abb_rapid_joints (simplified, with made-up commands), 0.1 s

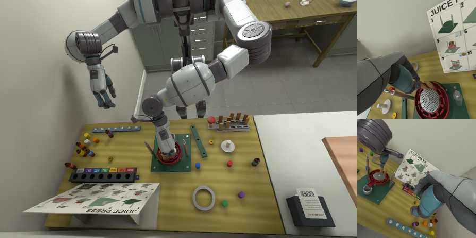R joints 39 68 -17 130 60 -89 43, 540 -351 347, 1 0 -100, 100 0 1, 41, tips 21 27 153, 34 89 154, 9 88 155. L joints 98 12 -107 85 56 -82 106, 751 -90 181, 0 -1 -100, -90 -43 0, 0, tips 22 -46 153, 26 -68 156, 9 -56 79. Torso joints 571. Base. Camera 1045 54 899, -55 -12 -82, -2 99 -13
T_ROB_R: MoveAbsJ [39.2,67.9,-16.9,130.2,59.5,-88.8,43.1], v10, fine, tool0;
T_ROB_R: g_MoveTo 40.6;
T_ROB_R: Set_thumb [21.1,27.5,153.3];
T_ROB_R: Set_index [33.5,88.7,154.5];
T_ROB_R: Set_middle [9.2,88.4,154.7];
T_ROB_L: MoveAbsJ [97.8,11.8,-106.7,85.2,55.8,-81.6,106.4], v10, fine, tool0;
T_ROB_L: g_MoveTo 0.0;
T_ROB_L: Set_thumb [22.0,-46.0,153.2];
T_ROB_L: Set_index [26.0,-67.7,156.0];
T_ROB_L: Set_middle [8.8,-55.8,78.8];
Set_torso [570.5];
Set_base [0.0,0.0,0.0];

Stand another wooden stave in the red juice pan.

T_ROB_R: Set_thumb [20.9,27.7,153.3];
T_ROB_R: Set_index [33.4,88.5,154.8];
T_ROB_R: Set_middle [9.1,88.6,154.8];
T_ROB_L: MoveAbsJ [97.7,11.3,-106.8,84.9,55.6,-82.4,107.3], v20, fine, tool0;
T_ROB_L: g_MoveTo 0.4;
T_ROB_L: Set_thumb [26.4,-61.1,148.2];
T_ROB_L: Set_index [27.9,-49.9,149.7];
T_ROB_L: Set_middle [8.8,-55.9,78.9];
Set_base [0.0,-0.1,0.0];
